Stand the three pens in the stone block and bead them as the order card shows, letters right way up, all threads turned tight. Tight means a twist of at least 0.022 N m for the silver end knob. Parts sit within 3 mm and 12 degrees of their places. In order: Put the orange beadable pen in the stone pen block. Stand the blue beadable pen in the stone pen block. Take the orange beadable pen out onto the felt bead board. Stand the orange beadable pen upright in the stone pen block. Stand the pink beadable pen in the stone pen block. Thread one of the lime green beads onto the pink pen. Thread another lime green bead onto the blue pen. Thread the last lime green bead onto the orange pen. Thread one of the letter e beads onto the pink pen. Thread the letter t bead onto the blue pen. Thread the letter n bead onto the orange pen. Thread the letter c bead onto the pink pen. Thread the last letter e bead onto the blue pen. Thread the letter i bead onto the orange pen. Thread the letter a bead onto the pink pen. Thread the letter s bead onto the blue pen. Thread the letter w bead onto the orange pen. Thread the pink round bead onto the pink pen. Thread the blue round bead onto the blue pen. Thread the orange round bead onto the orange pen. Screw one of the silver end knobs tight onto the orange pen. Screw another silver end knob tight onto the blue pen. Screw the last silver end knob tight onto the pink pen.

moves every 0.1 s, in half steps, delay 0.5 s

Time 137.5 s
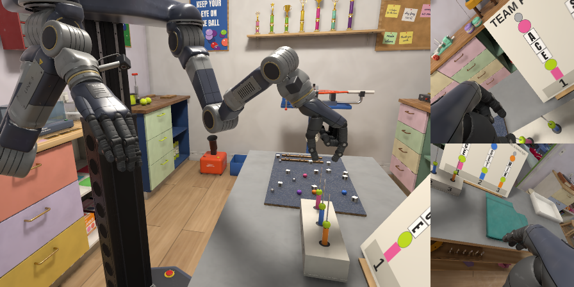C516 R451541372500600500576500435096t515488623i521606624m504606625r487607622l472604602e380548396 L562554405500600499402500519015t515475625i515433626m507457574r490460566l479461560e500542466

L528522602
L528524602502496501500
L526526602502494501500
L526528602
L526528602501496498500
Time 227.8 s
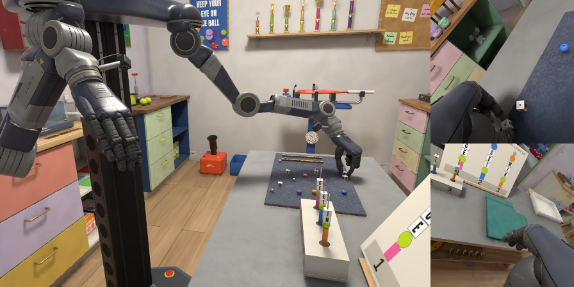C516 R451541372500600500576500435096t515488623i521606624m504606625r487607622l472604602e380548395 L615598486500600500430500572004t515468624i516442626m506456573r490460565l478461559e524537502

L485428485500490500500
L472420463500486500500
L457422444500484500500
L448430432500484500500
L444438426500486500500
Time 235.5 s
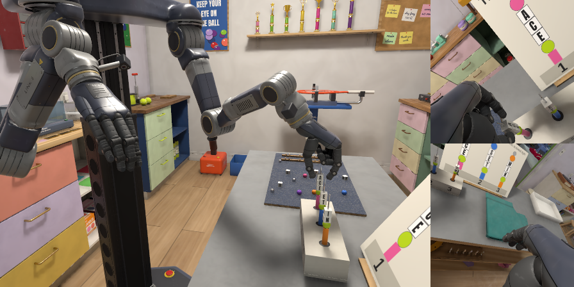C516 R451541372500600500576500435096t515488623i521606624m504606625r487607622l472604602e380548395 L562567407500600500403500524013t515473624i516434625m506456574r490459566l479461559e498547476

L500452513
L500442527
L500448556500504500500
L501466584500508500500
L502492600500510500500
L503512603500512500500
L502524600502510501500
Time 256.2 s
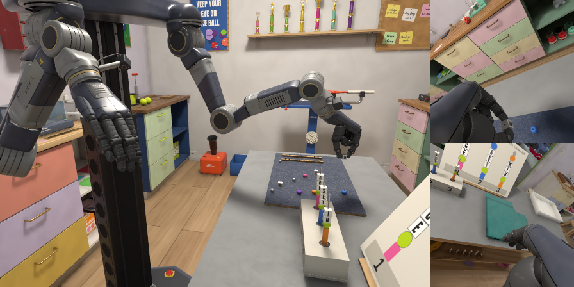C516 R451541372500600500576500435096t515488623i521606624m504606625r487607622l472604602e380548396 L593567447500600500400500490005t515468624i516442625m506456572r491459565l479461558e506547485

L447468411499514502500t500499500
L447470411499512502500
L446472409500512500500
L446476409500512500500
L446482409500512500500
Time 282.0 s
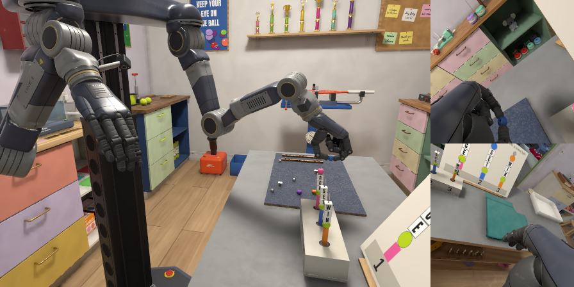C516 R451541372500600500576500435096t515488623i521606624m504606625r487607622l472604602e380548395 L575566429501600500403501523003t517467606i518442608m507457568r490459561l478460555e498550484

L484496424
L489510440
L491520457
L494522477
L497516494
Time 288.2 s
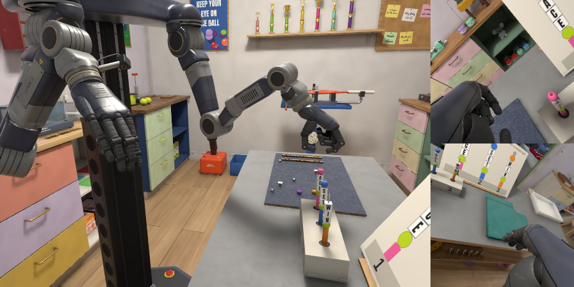C516 R451541372500600500576500435096t515488623i521606624m504606625r487607622l472604602e380548395 L569563431500600500406500535012t518473607i517434608m507457574r490460566l479461559e497551485

L507564533500506500500
L505554525
L502540517498502499500
L502526510499502497500
L501514507501502498500
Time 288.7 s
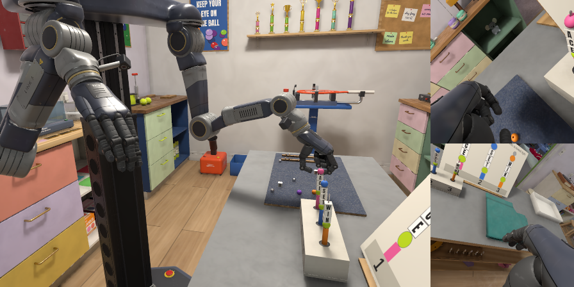C516 R451541372500600500576500435096t515488623i521606624m504606625r487607622l472604602e380548395 L573585445500600500409500542012t518473607i517433608m507457574r490460566l479461559e487555495

L500508504
hold
hold
hold
hold
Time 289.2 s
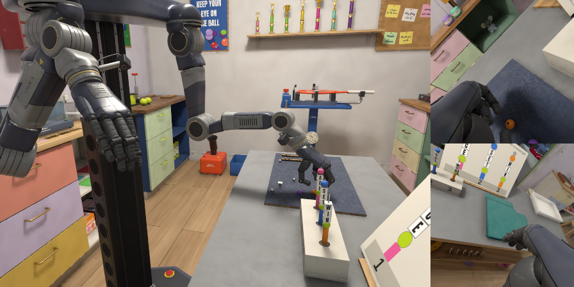C516 R451541372500600500576500435096t515488623i521606624m504606625r487607622l472604602e380548395 L575597450500600500411500545012t518473607i517433608m507457574r490460566l479461559e483556497

hold
L497500501
hold
L498498499
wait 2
L500506500
L500512500
L500518500
L500518500
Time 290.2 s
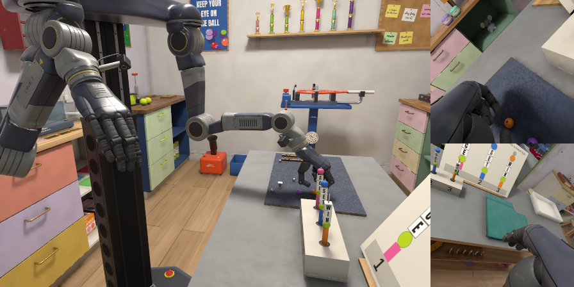C516 R451541372500600500576500435096t515488623i521606624m504606625r487607622l472604602e380548395 L574598450500600500411500545012t518473607i517433608m507457574r490460566l479461559e483556498

L500514500
L499510502
L499506502
hold
hold
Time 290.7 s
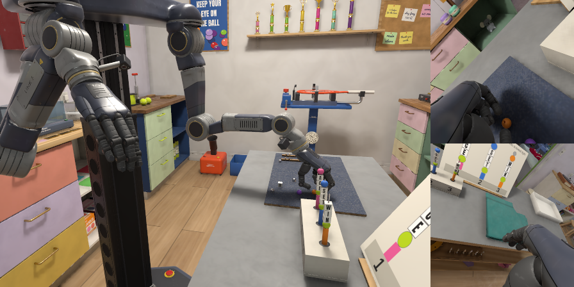C516 R451541372500600500576500435096t515488623i521606624m504606625r487607622l472604602e380548395 L575600450500600500411500545012t518473607i517434608m507457574r490460566l479461559e483556498

Lt500496500i501504500
Lt500495500i501505500
Li501505500
Li500505500
Lt500499500i500505500
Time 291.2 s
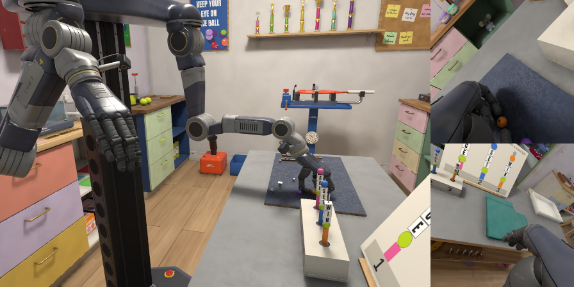C516 R451541372500600500576500435096t515488623i521606624m504606625r487607622l472604602e380548395 L575603450500600500411500545012t518473607i517434608m507457574r490460566l479461559e483556498

Lt500498500i500505500
Lt500500499i500501499r500500499
Li500501498m500500498r500500497l500500498
Lt500497498i500503498m500500497
Lm500500497r500500497l500500497
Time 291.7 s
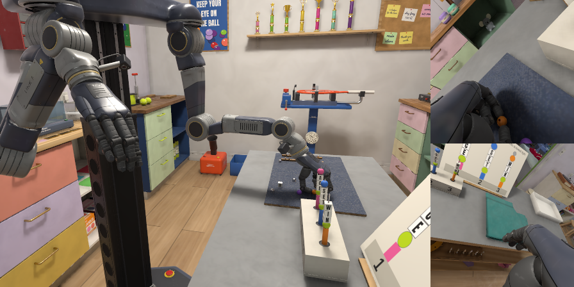C516 R451541372500600500576500435096t515488623i521606624m504606625r487607622l472604602e380548395 L575603450500600500411500545004t518468607i518440608m507457574r490460566l479461559e483556498

Li500503500m500500497l500499498
Lr500499498
hold
L499496502m500499499r500499499l501500499
L499484502
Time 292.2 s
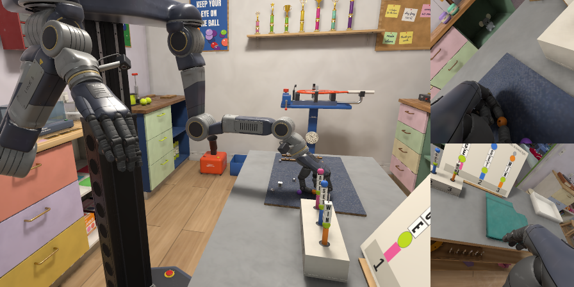C516 R451541372500600500576500435096t515488623i521606624m504606625r487607622l472604602e380548395 L575603450500600500411500545003t518468606i518442607m507457571r490460564l479461557e483556498

L500470500500498500500
L499450497500496500500
L496432491500496500500
L491418475500496500500
L486414459499494502500
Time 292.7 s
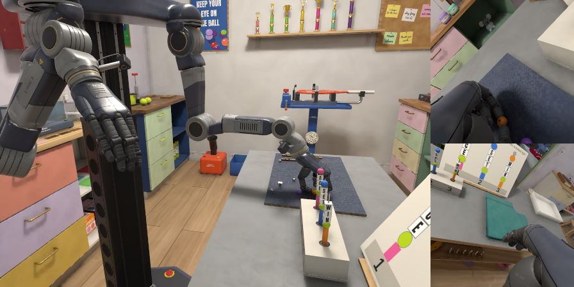C516 R451541372500600500576500435096t515488623i521606624m504606625r487607622l472604602e380548395 L575602450500600500411500545003t518467606i518441609m507456569r490459561l479460555e483556498

L482416448500492500500
L480420440500492500500
L479426433500494500500
L477430427500494500500e545480462
L475438423500494500500t500499500i501504498
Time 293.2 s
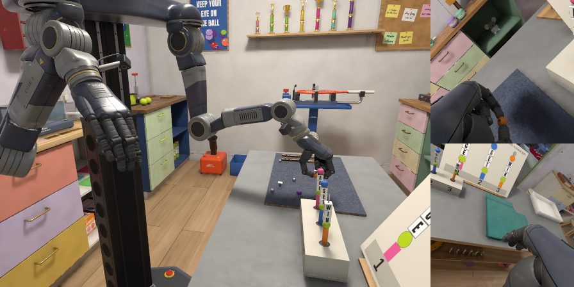C516 R451541372500600500576500435096t515488623i521606624m504606625r487607622l472604602e380548395 L574585446500600500409500542003t518467606i518441609m507456568r490459561l479460555e485556496

L475446419499494502500
L471454413499494502500
L470462410500494500500
L470472407500494500500
L469480405500494500500
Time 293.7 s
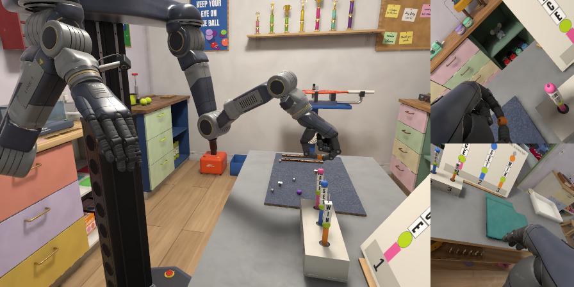C516 R451541372500600500576500435096t515488623i521606624m504606625r487607622l472604602e380548395 L568565427501600500407501536003t518467606i518441609m507456568r490459561l479460555e495552488

L469490405500494500500
L470496407498494499500
L472498415498494499500
L475502426498494499500
L481512445
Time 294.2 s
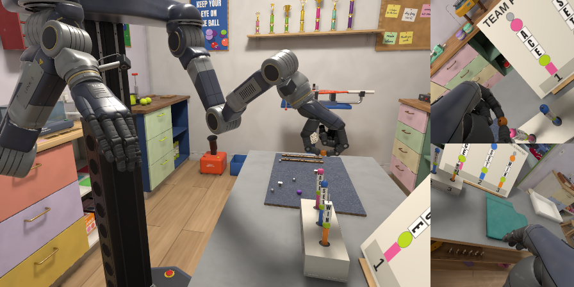C516 R451541372500600500576500435096t515488623i521606624m504606625r487607622l472604602e380548395 L561555402500600500405500530003t518467607i519442608m507456568r490459561l479460555e503544472

L486520461
L492520480
L497516492
L498510499
L499504502
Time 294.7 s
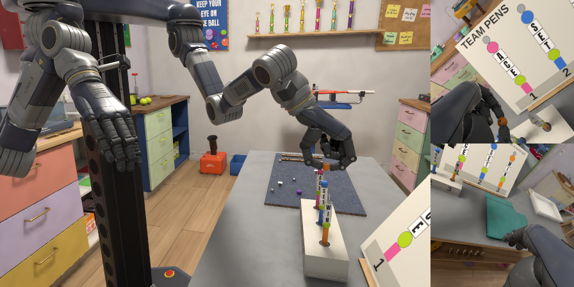C516 R451541372500600500576500435096t515488623i521606624m504606625r487607622l472604602e380548395 L553555378500600500403500524003t518467607i519442608m507456568r490459561l479460555e503532456

hold
hold
hold
hold
hold
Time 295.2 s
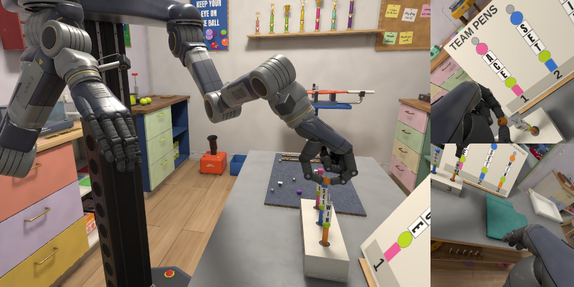C516 R451541372500600500576500435096t515488623i521606624m504606625r487607622l472604602e380548396 L552559374500600500403500524003t518467607i519442608m507456568r490459561l479460555e502530453

L500500504500498500500
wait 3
L502502501
L504506497
L505510494
L505512494
L504512497
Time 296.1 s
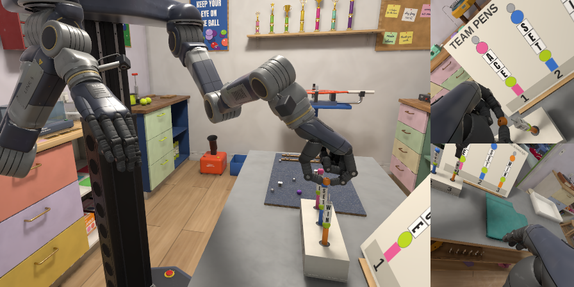C516 R451541372500600500576500435096t515488623i521606624m504606625r487607622l472604602e380548396 L552560374500600500403500523003t518467607i519442608m507456568r490459561l479460555e502530453

L502512501
L501508503
L501506503
hold
L498500504
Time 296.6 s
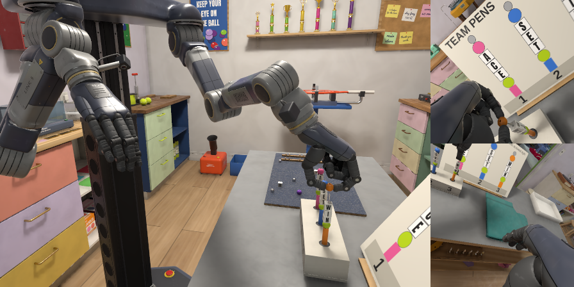C516 R451541372500600500576500435096t515488623i521606624m504606625r487607622l472604602e380548396 L553562372500600500403500523003t518467607i519442608m507456568r490459561l479460555e502529452

hold
hold
hold
L501504503
L501510503
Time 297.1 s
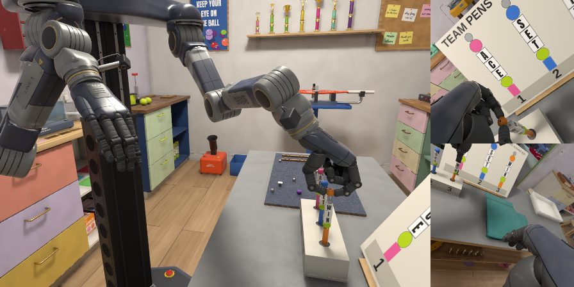C516 R451541372500600500576500435096t515488623i521606624m504606625r487607622l472604602e380548396 L554564372500600500403500523003t518467607i519442608m507456568r490459561l479460555e502529452

L501512503
L498512504
L498510504
hold
L501502503
hold
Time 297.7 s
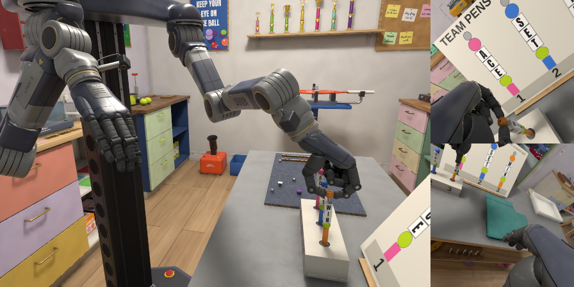C516 R451541372500600500576500435096t515488623i521606624m504606625r487607622l472604602e380548396 L553566372500600500403500523003t518467607i519442608m507456568r490459561l479460555e502529452

hold
hold
Rm500499500
Ri498500500m500485500r500492501l500499501
Ri496500500m500453485r500462496l502480507
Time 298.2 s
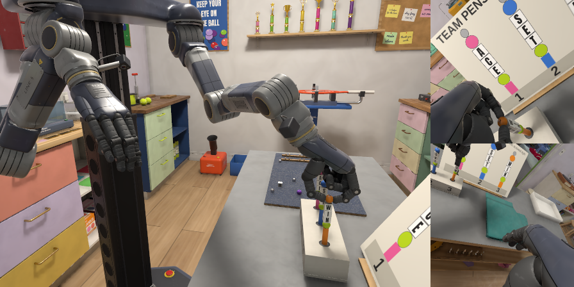C516 R451541372500600500576500435096t515488623i521606624m504606625r487607622l472604602e380548396 L553568372500600500403500523003t518467607i519442608m507456568r490459561l479460555e501530452

Ri495500500m501446465r502438470l505448498
Rm502461454r503449450l507439471
Ri498500500m502485466r503477453l505462452
Rl502489465
Rr500500492l500501484
Rl501500497
R508500502501500498500t500508501i500492501l500500497 Lt500499499i500502499
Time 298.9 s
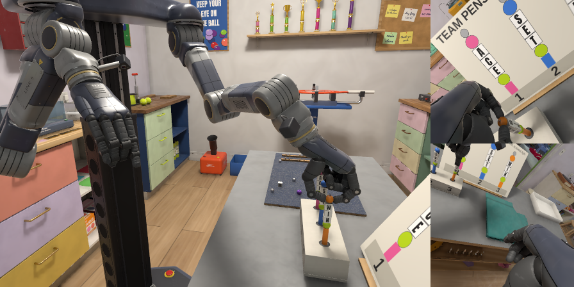C516 R451541372500600500576500435079t515488623i517606624m504559608r487563614l474577609e380548396 L554568372500600500403500523003t518467607i519442608m507456568r490459561l479460555e501530452

R522500500503502495500t500512502i500489502 Lt499500500i500501500
R539502498505504491500t500513501i500487501 Lt500502500i500498500
R557504498507506486500t500512500i500487500 Lt500503500i500497500
R576510497509508482500t500510500i500489500 Lt501504501i500496500
R590518497511510479500t500511500i500489500 Lt500505500i499493500m500500502r500500501l500500501
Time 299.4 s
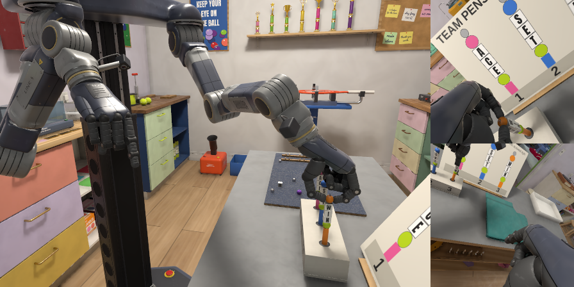C516 R451541372500600500576500435072t515488623i515606624m506544574r490540567l479539561e380548396 L554568372500600500403500523003t518467607i519442608m507456568r490459561l479460555e501530452

R595524495510510476500t500511500i500488500e529508504 L498490504t500503499i499495499m500501504r500500502l500500502
R593528495510510476500t500509500i500488500 L498478504m500501504r500501503
R592534496510510476500t500509500i500488500 L498460508t500499500m500500503r500501503l500500502
R592540496511510474500t500509500i500495500 L498442517t500499500
R590544495513510475500t500502500 L496440538m500500501r500500502l500500502
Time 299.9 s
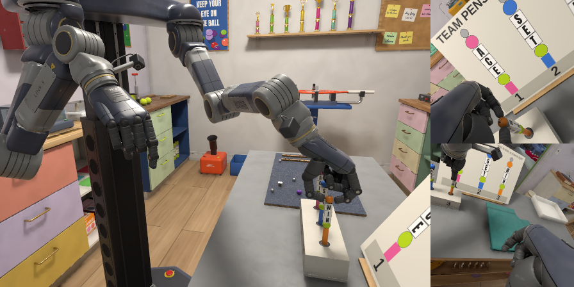C516 R464543371510599506573497431043t515506625i515585625m506544574r490540567l478539559e386549393 L554568372500600500403500523008t518471607i518439609m507456568r490459561l479460555e501530452

R589546494513512475500t500504499i500492499m500500499r500500499 L489454569
R588548496511512474500t500503500i500498500m500499500e522504505 L486478592l500501501
R587552498511510474500t500505499i500496499e522502498 L486502601502502501500
R584554494511510474500t500511498i501492498m500500498r500501498l501501498e528500494 L487524602
R582554493510512476500t500501500i500502500m499500500r500501500l500501500e533498493 L487536599
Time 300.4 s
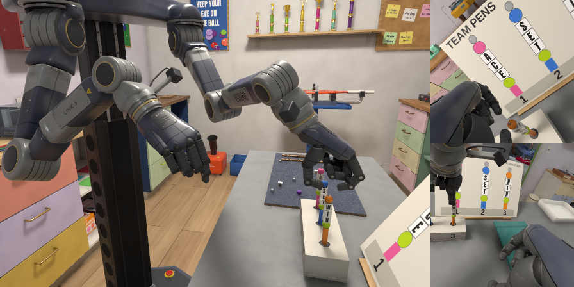C516 R491552369531594515565491424020t515522625i515568626m506544574r490540567l478539559e394551395 L553560373501600500403501523013t518473607i517434608m507456573r490460565l479460558e502530452

R580552494510512476500i499505501m500500501r500500501l500500501 L486542596
R573548495509510478500 L485546594
R559540495508508481500 L485550594
R547530496506508485500 L486552592
R535522498506506489500 L487552590500502500500
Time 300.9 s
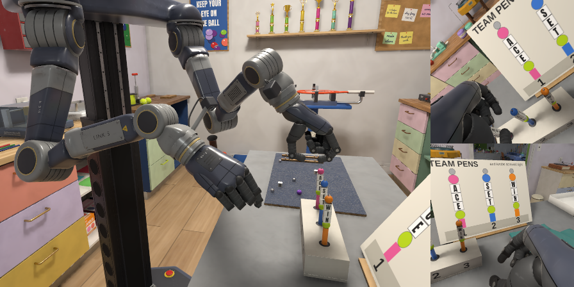C516 R516566368553582523555487418008t515529624i516562624m507543574r490540565l479539559e401552395 L550556396500600500403501524012t518472606i517434608m507457574r490460566l478461559e499543467

R522514500504504493500 L487552590
R513508498501502494500 L488554588
L487556586
R501500498 L487556577
L489558564
